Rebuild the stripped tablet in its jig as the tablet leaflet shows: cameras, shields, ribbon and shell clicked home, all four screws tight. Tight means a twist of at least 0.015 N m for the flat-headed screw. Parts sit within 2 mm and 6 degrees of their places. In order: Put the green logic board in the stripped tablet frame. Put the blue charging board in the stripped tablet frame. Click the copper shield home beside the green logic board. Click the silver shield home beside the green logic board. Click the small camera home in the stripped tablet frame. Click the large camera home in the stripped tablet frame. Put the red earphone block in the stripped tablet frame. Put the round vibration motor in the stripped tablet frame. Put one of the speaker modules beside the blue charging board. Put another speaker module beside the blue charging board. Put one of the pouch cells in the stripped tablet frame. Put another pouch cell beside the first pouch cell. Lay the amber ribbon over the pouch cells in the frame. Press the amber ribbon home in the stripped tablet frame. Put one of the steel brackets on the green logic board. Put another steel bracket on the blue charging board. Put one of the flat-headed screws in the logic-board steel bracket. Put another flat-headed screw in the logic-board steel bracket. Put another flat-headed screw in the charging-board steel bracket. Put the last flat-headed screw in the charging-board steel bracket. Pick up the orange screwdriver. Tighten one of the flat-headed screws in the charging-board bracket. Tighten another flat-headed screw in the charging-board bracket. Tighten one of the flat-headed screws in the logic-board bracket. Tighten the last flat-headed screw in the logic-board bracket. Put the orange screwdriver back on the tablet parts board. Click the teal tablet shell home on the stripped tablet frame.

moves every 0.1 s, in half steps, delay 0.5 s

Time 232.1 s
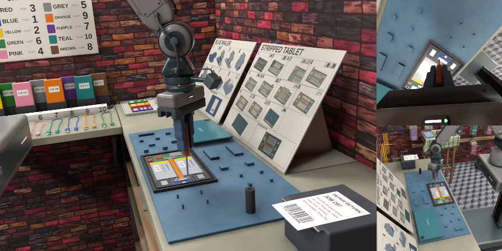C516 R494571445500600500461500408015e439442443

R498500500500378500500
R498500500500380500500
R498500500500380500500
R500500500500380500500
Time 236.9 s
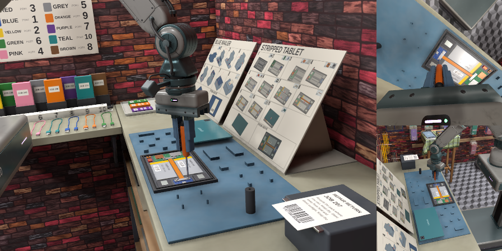C516 R494571445501600500433500574015e434450465

R498496498500408500500
R500498498500384500500e509476463
R500500500500380500500
R500500500502380500500
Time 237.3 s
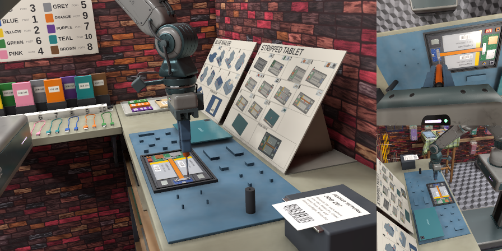C516 R494571445500600499478501598015e433453471

R500500498502380500500
R500500498500380500500
R500498502500380500500
R500498502500380500500
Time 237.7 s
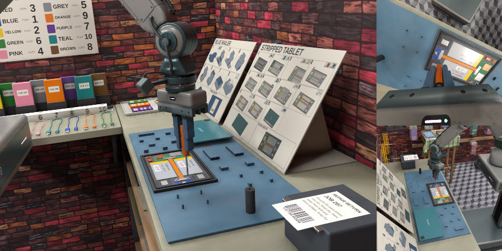C516 R494571445500600499424501564015e434449466

R502500500500380500500
R500500498500380500500
R500498500502380500500
R498500500502380500500
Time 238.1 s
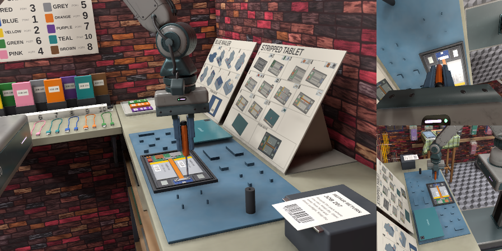C516 R493571445500600500404500472015e437444454

R500500500500380500500
R500500500500380500500
R500498500500380500500
R500500500500380500500
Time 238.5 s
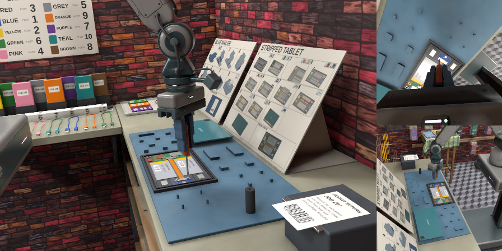C516 R494571445500600500461500408015e439441444

R500500500500380500500
R500500500500380500500
R500500500500378500500
R500500500500378500500
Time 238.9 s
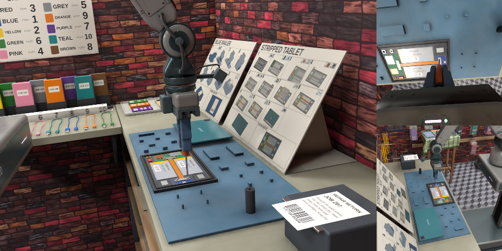C516 R493571445500600500546500411015e441441434

R500500500502380500500e507506463
R498500500502380500500
R498500500500380498500
R500500500500380498500
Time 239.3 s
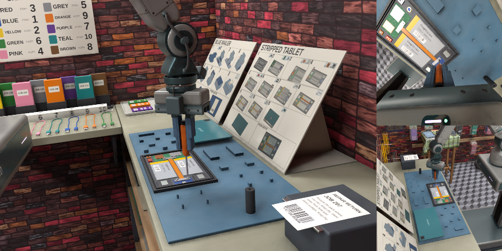C516 R493571445499600500598501480015e444441425

R500500500500380500500
R500500498500380500500
R500500498500388500500
R500498498500430500500
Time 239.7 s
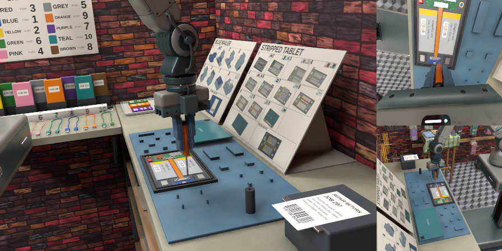C516 R493571445500600500577500563015e445443417

R500500500500474500500
hold
hold
R500504500500500500500
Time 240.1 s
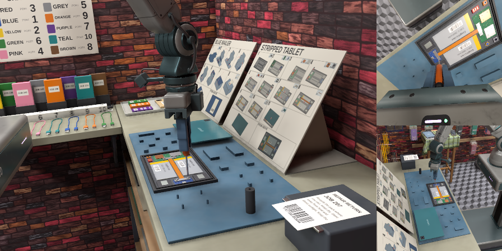C516 R493571444500600500502500600015e447446407

R500508500500508500500
R500506502500548500500
R500502500500594500500
R500502500500616500500
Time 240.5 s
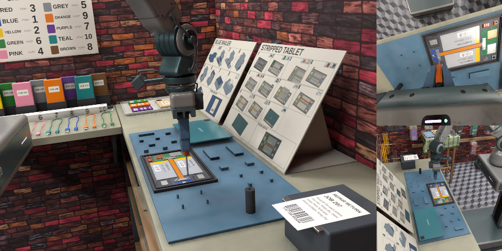C516 R493571444500600500491500600015e448446406

R500502500500620500500
R500502502500620500500
R500502502500620500500
R500502502500620500500
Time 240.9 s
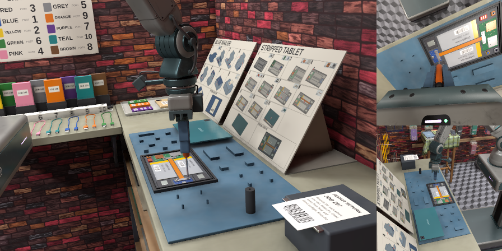C516 R493572444500600500525500597015e447445410

R500502500500622502500
R500502500500622502500
R500502500500620500500
R498502500500620500500
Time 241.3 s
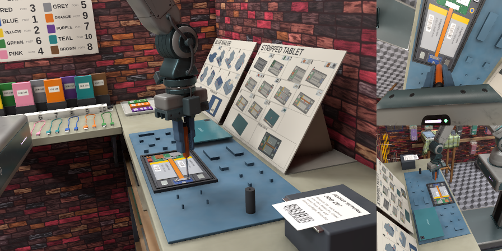C516 R493572444500600500590500543015e445443419

R500502500500620500500
R500502500500620502500
R500502500500620502500
R498502500500620500500
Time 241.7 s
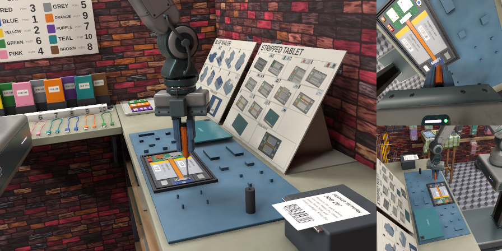C516 R494572444500600500590500457015e443442428

R498502500500620500500
R498502502500620502500
R500502502500620502500
R498502500500620500500e489512553
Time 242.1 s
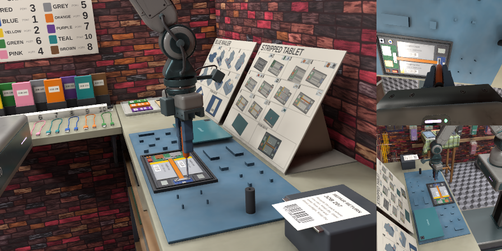C516 R494572444500600500524500403015e441442437

R498502500500620500500
R498502500500622500500
R500502502500620502500
R500502502500620500500
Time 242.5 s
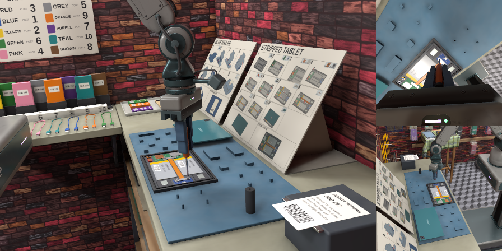C516 R494572444500600500440500420015e439443447

R498502502500620500500
R498502500500620500500
R500502500500620500500
R500502502500620502500
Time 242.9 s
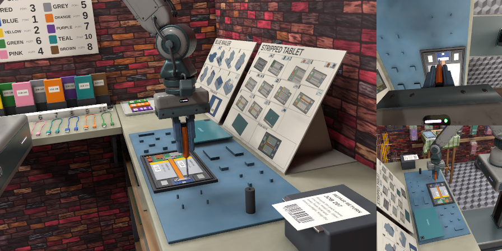C516 R494572444500600500400500496015e437446457

R500502502500612500500
R498498502500572500500
R498494500500520500500
R500494500500454500500
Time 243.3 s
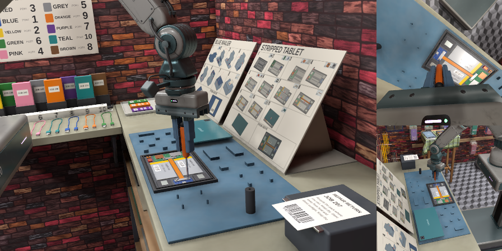C516 R494572444501600500433501574015e434450467

R500496498502406500500
R500498498500384500500
R500500498500380500500
R500500500500378500500
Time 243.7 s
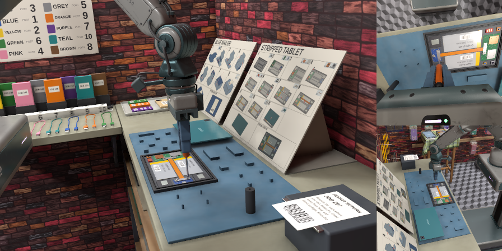C516 R494571445501600499480501598015e433454472

R502498500500378500500
R500498500500380500500e510484461
R500498500500380500500
R500500500500380500500
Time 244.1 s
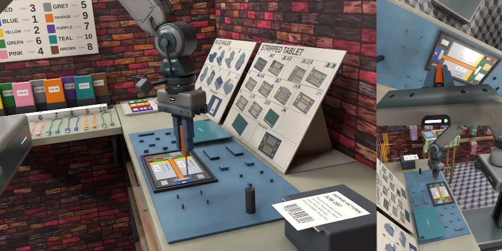C516 R493571445501600500424501565015e434449466

R502500498500380500500
R500500500500380500500
R500498500500380500500
R498498500500380500500
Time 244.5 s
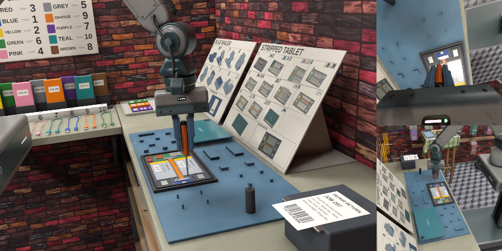C516 R493571445500600500404500471015e436444455

R500500500500380500500
R500500500500380500500
R500500500500380500500
R500500500500380500500
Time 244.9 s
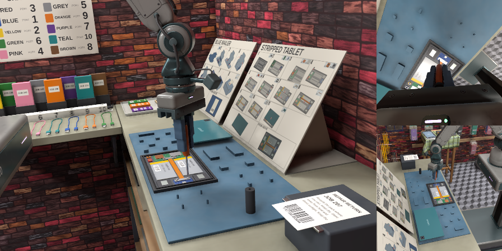C516 R494571444500600500461500408015e439442445

R500500500500380500500
R500500500500380500500
R500500500500380500500
R498500500500380500500
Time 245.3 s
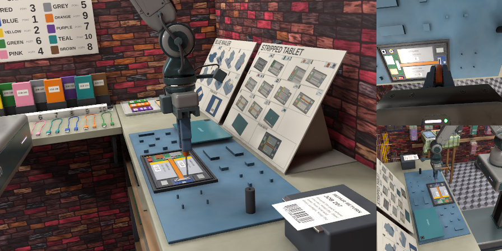C516 R493571444500600500547500412015e441441435

R498500500500380500500
R500500500500380500500
R500500500500380500500e508510461
R500500500500380500500
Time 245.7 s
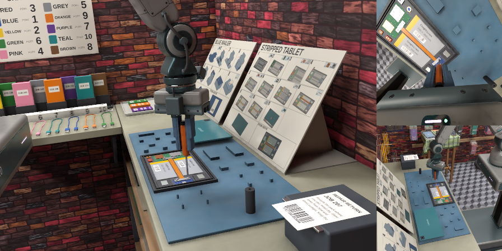C516 R493571445500600500598500480015e443441426

R498500500500380500500
R500498500502378500500
R500498500502388500500
R502498500502430500500
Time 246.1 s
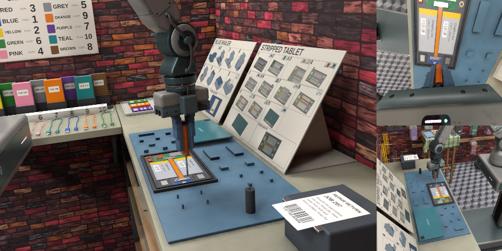C516 R493571444499600500578500563015e445443417

R500500500500474500500
hold
R498500500500500500500
hold
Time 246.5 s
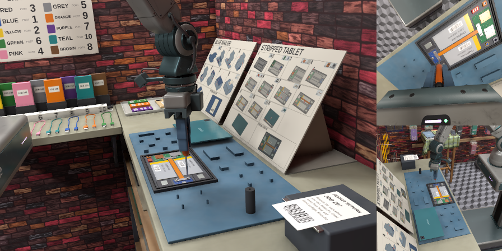C516 R493571445499600500512500599015e447445410

R500500500
R500506500
R500510500498508500500
R500508500498548500500
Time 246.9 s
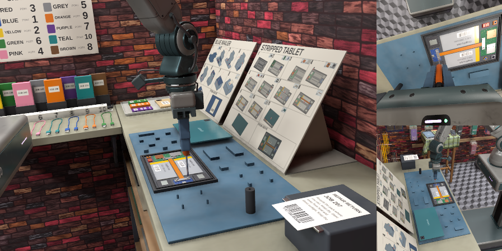C516 R493571444499600500491500600015e448446406

R500504500500592500500
R500504500500616500500
R500504500500622500500
R500504500498624500500
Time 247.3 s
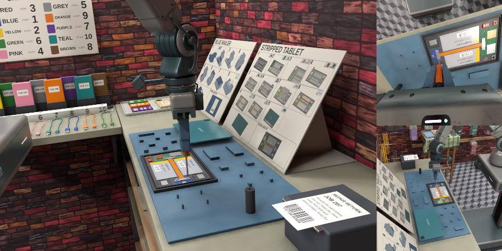C516 R493572444499600500493500600015e448447406

R500504500498622500500
R498504498500622502500
R498504498500622502500
R498504500500624502500e491496555
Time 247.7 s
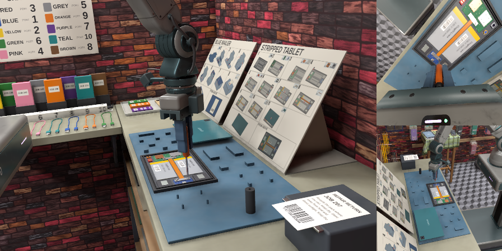C516 R493572445500600501554500584015e447445412

R498504500498622502500
R498504500498622502500
R498504500500622502500
R498504500500622502500
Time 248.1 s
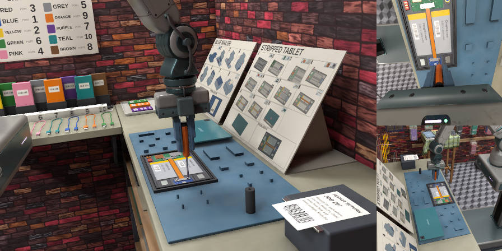C516 R494572444500600501600500501015e444442423

R498504500500622502500
R498504500500622502500
R498504500500622500500
R498504500500622500500
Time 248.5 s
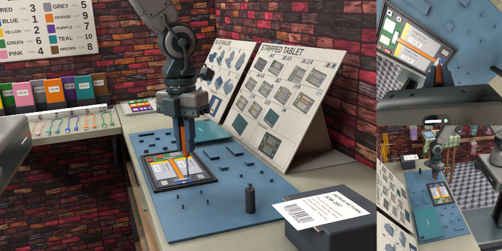C516 R494572444500600500564500423015e442441434

R498504500500624502500
R498504500500624502500
R498504500500622502500
R498504502500622500500
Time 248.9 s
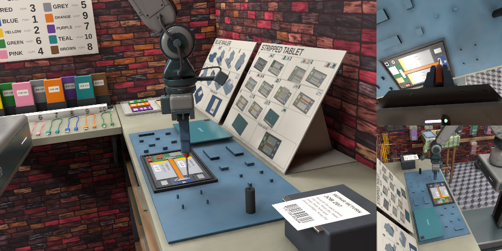C516 R494572444500600500481500402015e440442443

R498504502500622502500
R498504502500622502500
R498504502500622502500
R498504502500622500500
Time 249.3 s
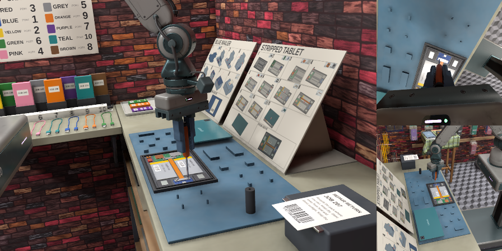C516 R494571444500600500418501443015e438443450

R500502500500622500500
R500502500500620500500
R500502500500612502500e490532549
R500498502500572500500
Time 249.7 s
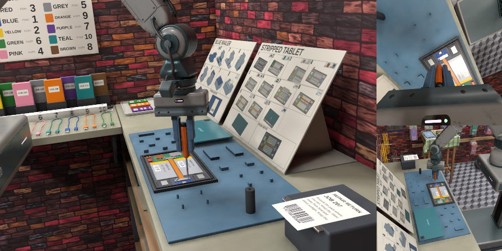C516 R494572444501600500404501528015e436447459

R500494502498520500500
R500494500500456500500
R500496498502406500500
R500498498500384500500
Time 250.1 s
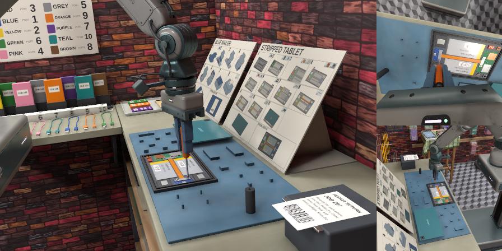C516 R494572445501600500460500592015e434452469

R500498500500380500500
R500498502500380500500
R500500500500380500500
R500500498500380500500
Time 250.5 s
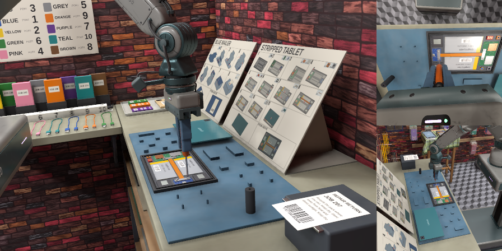C516 R494571445501600500448500586015e433451469

R500500500502380500500
R500498500502380500500
R502498500500380500500
R500500500500380500500
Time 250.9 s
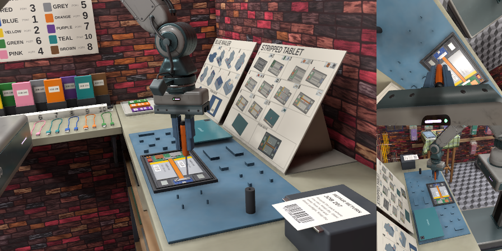C516 R494571445501600500401501515015e435446460

R500500500500380500500
R500500498500380500500
R500500500500380500500
R500500500500380500500
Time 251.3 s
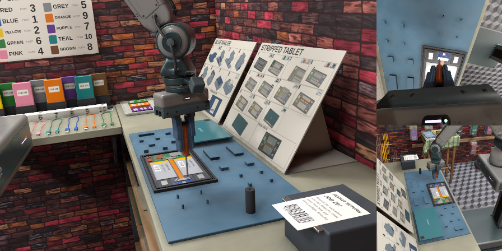C516 R494571444500600500419500442015e437443452

R500498500500380500500
R500498500500380500500
R500500500500378500500e507500463
R498500500500378500500
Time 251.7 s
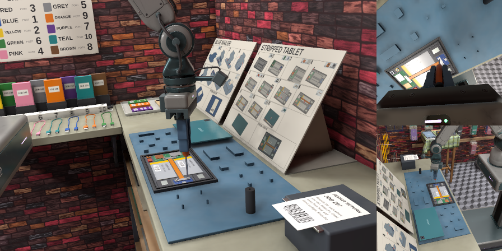C516 R494571444500600500504500400015e440441440

R498500500500380500500
R500500500502380500500
R500500500502380500500
R500500500500380500500
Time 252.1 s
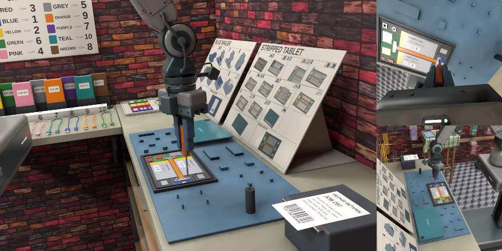C516 R494571444500600500580500440015e442441431

R498500500500380500500
R500500500500380500500
R500500498500380498500
R500500500500380500500
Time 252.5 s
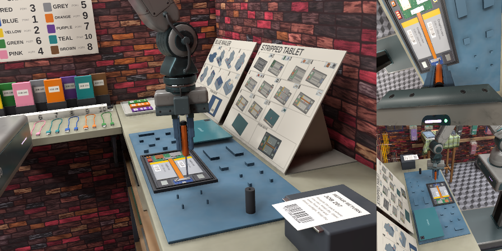C516 R493571444499600500597500524015e444442422

R498500502500388500500
R500500500500430500500
R500500500502474500500
hold
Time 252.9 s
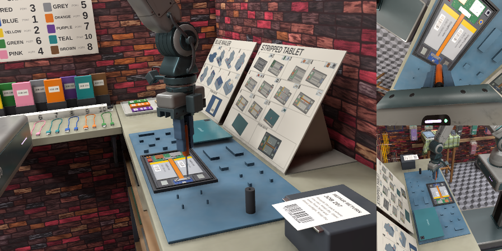C516 R493571444500600500543500590015e446444413

R500500500500500500500
hold
R500504500
R500510500
